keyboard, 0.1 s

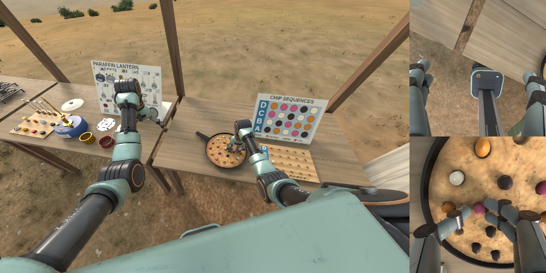R 193 753 463, 0 100 0, -98 0 18, 19, tips 0 -18 146, 12 17 147, -12 17 147. L -282 526 447, 0 100 0, 97 0 24, 126, tips 0 75 145, 12 -74 147, -12 -74 147. Base. Camera 793, 0 79 61, 100 0 0

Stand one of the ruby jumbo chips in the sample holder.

R> x1
